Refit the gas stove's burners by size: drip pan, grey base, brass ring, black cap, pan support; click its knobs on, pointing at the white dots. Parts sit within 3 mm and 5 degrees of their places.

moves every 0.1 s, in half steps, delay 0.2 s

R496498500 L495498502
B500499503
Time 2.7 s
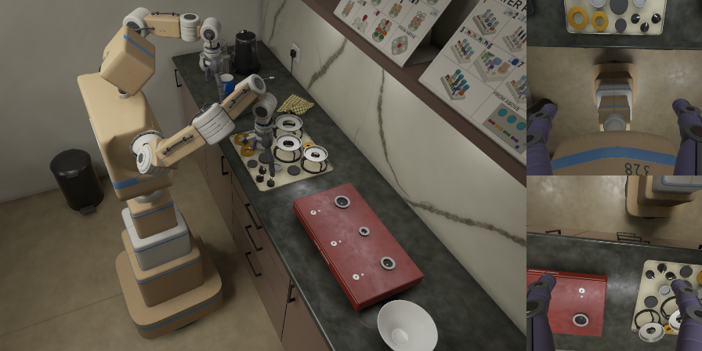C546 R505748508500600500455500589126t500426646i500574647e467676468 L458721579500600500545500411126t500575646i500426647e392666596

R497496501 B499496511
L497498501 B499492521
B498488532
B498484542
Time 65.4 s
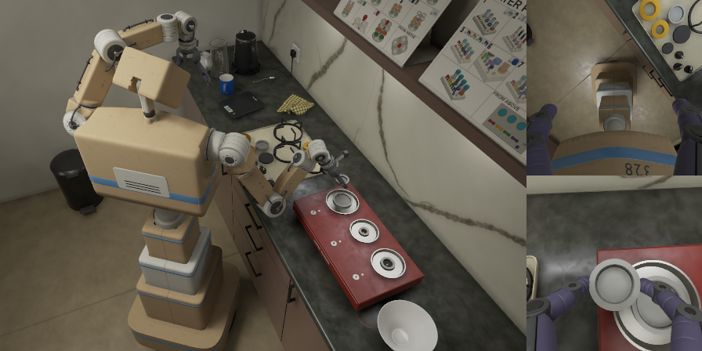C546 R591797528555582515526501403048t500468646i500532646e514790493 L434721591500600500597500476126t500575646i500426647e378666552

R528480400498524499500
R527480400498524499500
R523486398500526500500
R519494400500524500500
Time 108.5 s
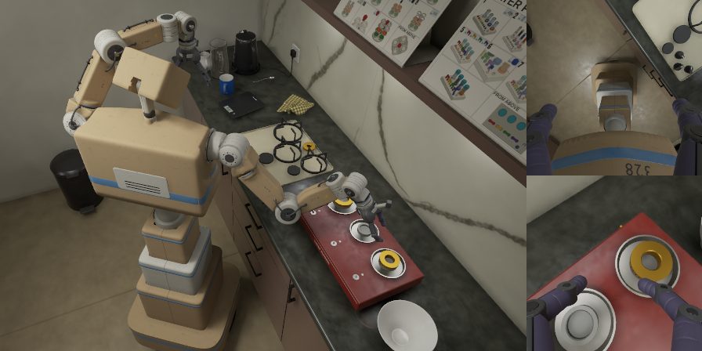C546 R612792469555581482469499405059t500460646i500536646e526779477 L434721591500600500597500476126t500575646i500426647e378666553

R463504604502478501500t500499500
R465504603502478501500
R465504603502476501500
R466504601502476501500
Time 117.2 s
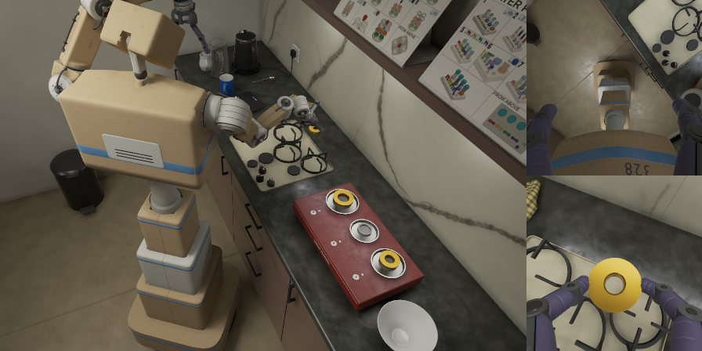C546 R569793605541582541570500428052t500466646i500534646e493748539 L434685591500600500597500476126t500575646i500426647e377630553

R525498399498516499500
R525498399498518499500
R526498397500520500500
R526498397500522500500
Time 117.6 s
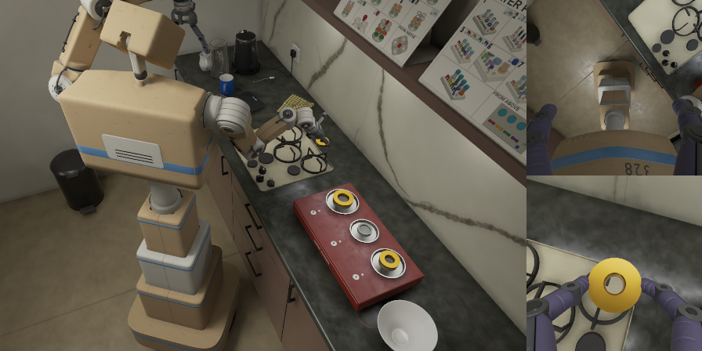C546 R575793583546582535561500420052t500466646i500534646e492755529 L434685591500600500597500476126t500575646i500426647e377630553

R525498399498522499500
R526500397498522499500
R526500401500522500500
R526498401500522500500
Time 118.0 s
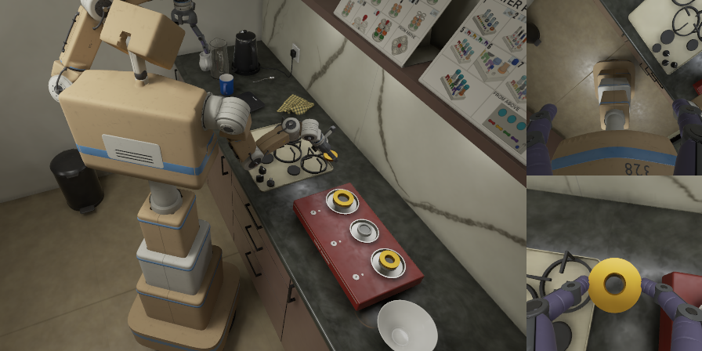C546 R581794561551582527547500412052t500466646i500534646e491758522 L434685591500600500597500476126t500575646i500426647e377630553

R526498397498524499500
R525498399498524499500
R526498397500524500500e516502477
R525498399500524500500
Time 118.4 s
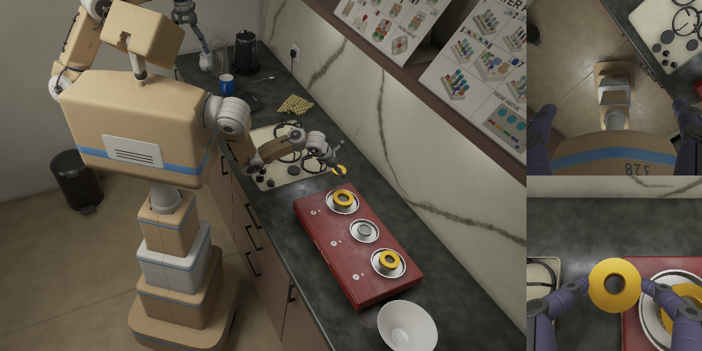C546 R587795539555582518531500405052t500466646i500534646e492759517 L434685591500600500597500476126t500575646i500426647e377630553

R526498397498524499500
R525498399498524499500
R526498401500524500500
R527498398500524500500
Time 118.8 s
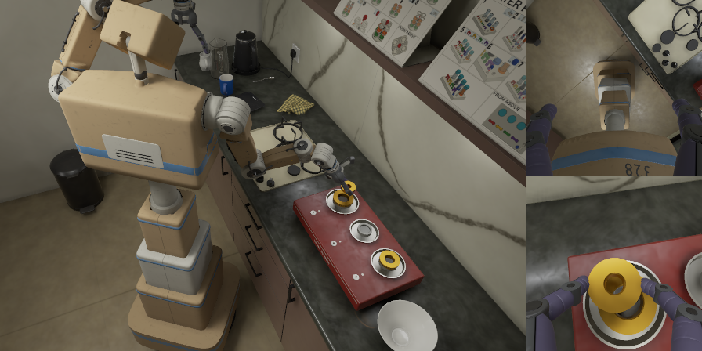C546 R594795516557582508514500401052t500466646i500534646e496759514 L434685591500600500597500476126t500575646i500426647e377630553

R524500400498522499500
R523506402498522499500
R522510409500520500500
R517514428500516500500
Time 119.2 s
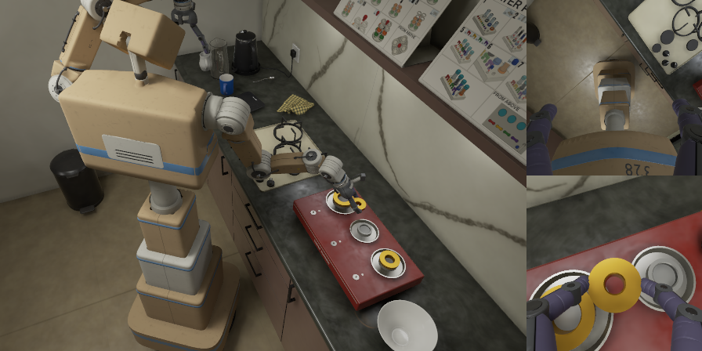C546 R600796494557582498497500400052t500466646i500534646e504758512 L434685591500600500597500476126t500575646i500426647e377630553

R512516448498510499500
R506514470498506499500
R500512487
hold
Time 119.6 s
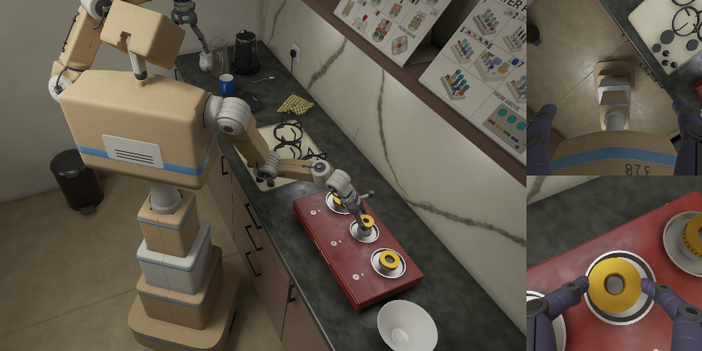C546 R604801480557582492487500401052t500466646i500534646e509756510 L434685591500600500597500476126t500575646i500426647e377630553

hold
R496496498
hold
hold
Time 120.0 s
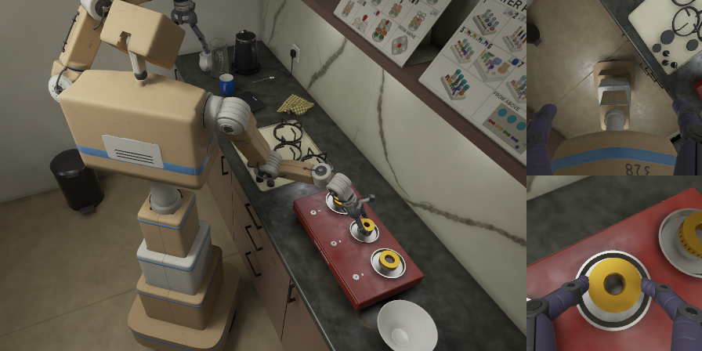C546 R604802479557582492486500401052t500466646i500534646e509756510 L434685591500600500597500476126t500575646i500426647e377630553

hold
R496498500
R496500500
R496502500
R496504500
R496504498
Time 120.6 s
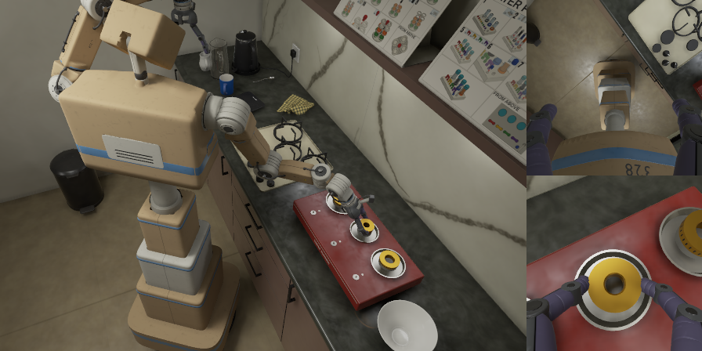C546 R604803479557582492486500401052t500466646i500534646e509756510 L434685591500600500597500476126t500575646i500426647e377630553

R496504498
R496502498
R496504498t500520495i500468490
Rt500509498i500485497
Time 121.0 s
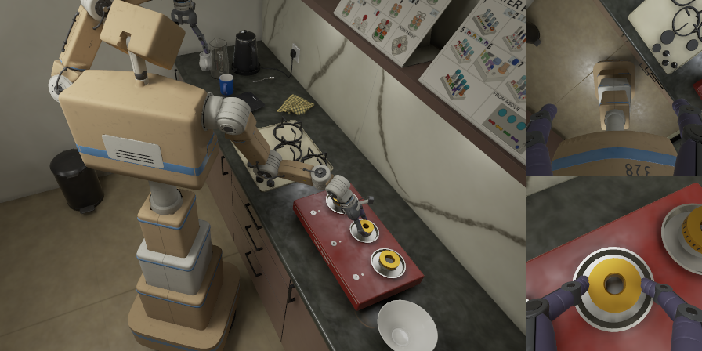C546 R604805479557582492486500401052t500466646i500534646e509756511 L434685591500600500597500476126t500575646i500426647e377630553

R498498499t500499500i500501500
Rt500498500i500503500
Rt500496500i500505500
Rt500493500i500507500
hold
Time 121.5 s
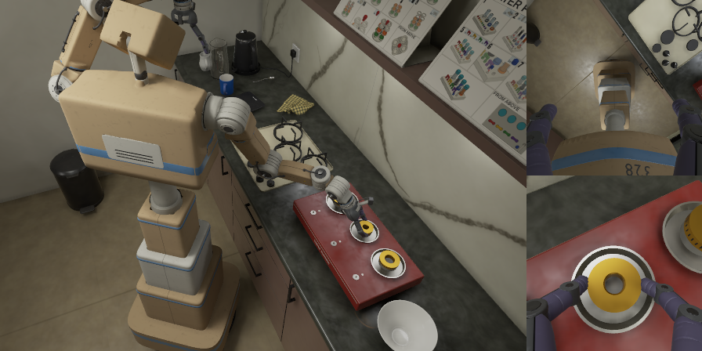C546 R604806479557582492486500401057t500464646i500537646e509756511 L434685591500600500597500476126t500575646i500426647e377630553

Ri500503500
Rt500499500
hold
hold
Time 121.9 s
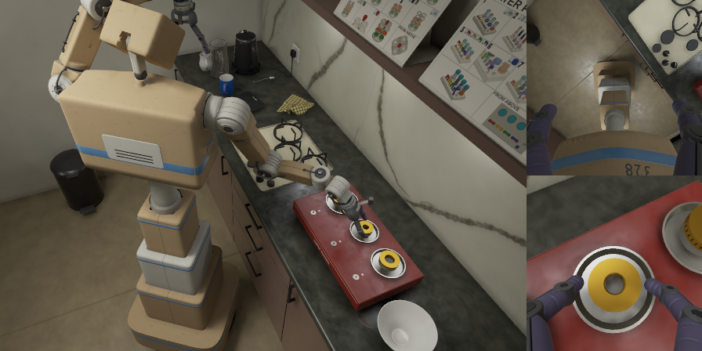C546 R604806479557582492486500401068t500457646i500542647e509756511 L434685591500600500597500476126t500575646i500426647e377630553

R496484500
R494470504t500494500i500506500
R484458519t500492500i500508500
R473450538499500502500
R457456561501498503500e463518475
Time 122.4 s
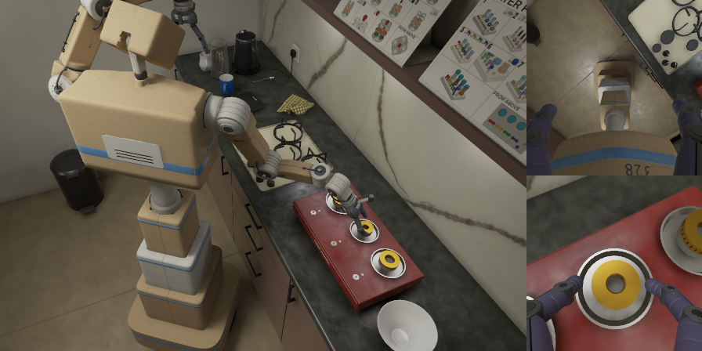C546 R603800481557582492486500401077t500453646i500546647e507756511 L434685591500600500597500476126t500575646i500426647e377630553

R445472580500496504500
R441488589502496505500
R440500591502494505500
R438508592502492505500
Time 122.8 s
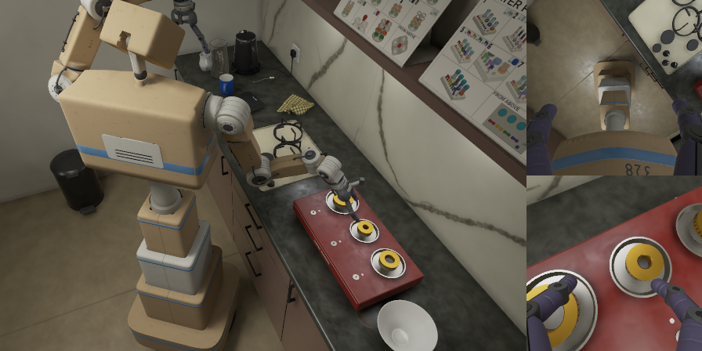C546 R593794497555583493488499401084t500450646i500550647e499760504 L434685591500600500597500476126t500575646i500426647e377630553

R438508590502492505500e504502460
R438506590502490505500e528492442
R438508587500490504500e555480433
R433508588502488505500e576468439
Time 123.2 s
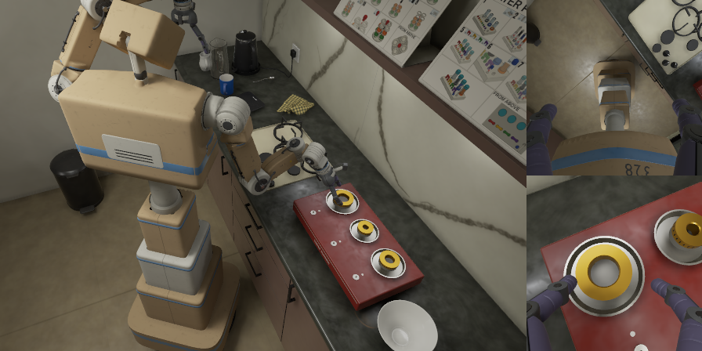C546 R580796518553585497494500400084t500450646i500550647e499761493 L434685592500600500597500476126t500575646i500426647e377630553

R431508587502486505500e579462461
R431508582501486507500e563466489
R429506583499486506500e543478508
R428504585500484504500e523490522
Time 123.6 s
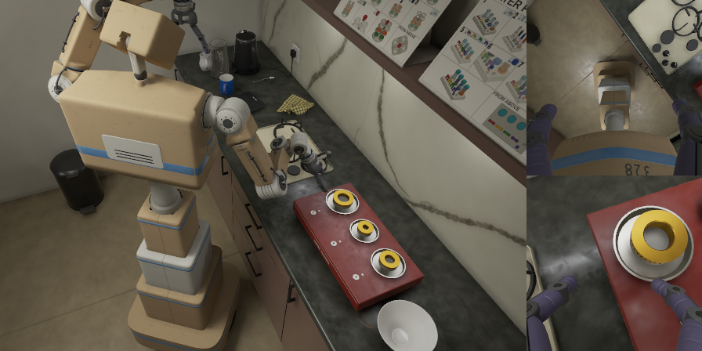C546 R566800536551586501503500400084t500450646i500550647e515753484 L434685591500600500597500476126t500575646i500426647e377630553

R428504585502484505500e508500537
R425504586502484505500
R426504584502484505500
R427504582502484505500
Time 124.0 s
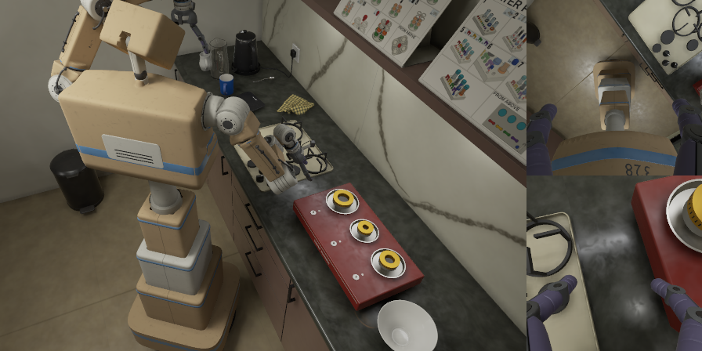C546 R551802555548588506514499401084t500450646i500550647e521750492 L434685591500600500597500476126t500575646i500426647e377630553

R425504581502484505500
R424506579500484504500
R424506579500484504500
R424508579500486504500
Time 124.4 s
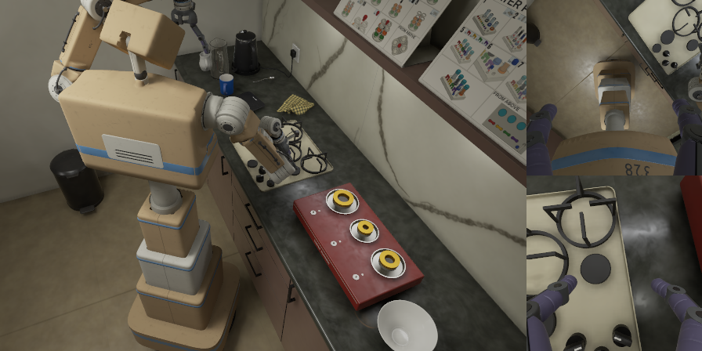C546 R535805573544589511525499403084t500450646i500550647e517752506 L434685591500600500597500476126t500575646i500426647e377630553

R426512575500488504500
R427522572500490504500
R434530563500492504500
R449536546501494503500
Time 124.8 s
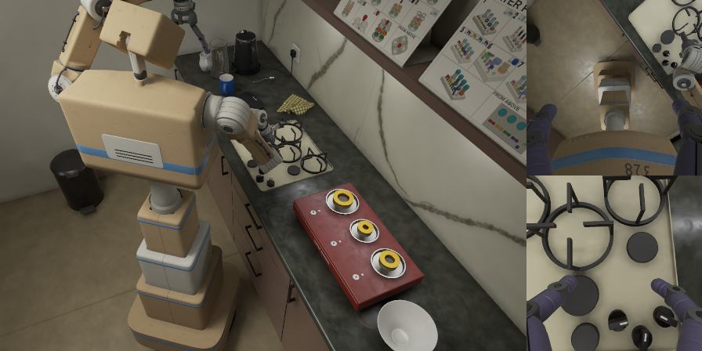C546 R519809590540591514534499406084t500450646i500550647e504755520 L434685592500600500597500476126t500575646i500426647e377630553

R465540532501494503500
R480534515
R492524503
R499512497
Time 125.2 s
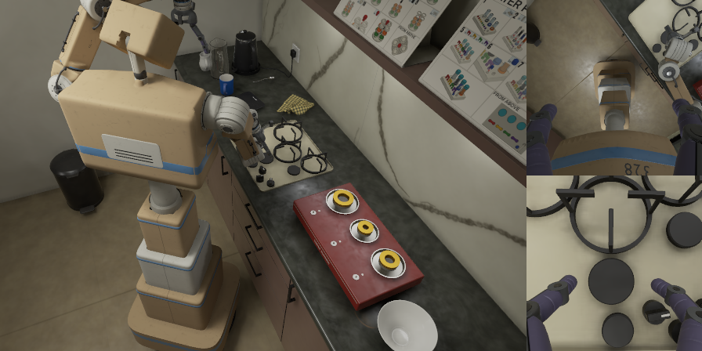C546 R511817598538592514537499407084t500450646i500550647e491756527 L434685591500600500597500476126t500575646i500426647e377630553

hold
hold
hold
R498506499
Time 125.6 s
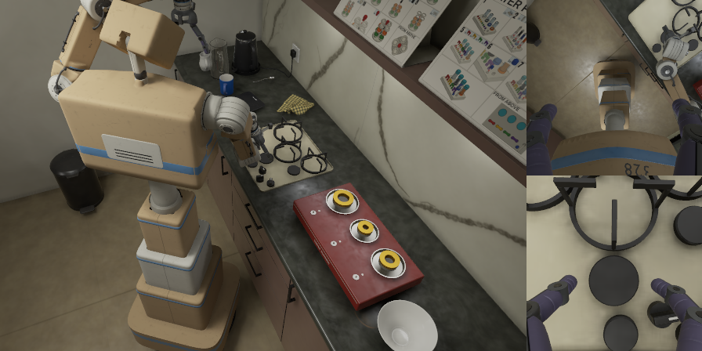C546 R511819598538591515537500407084t500450646i500550647e490756526 L434685591500600500597500476126t500575646i500426647e377630553

R499518497
R499532497
R499538497
R496532498
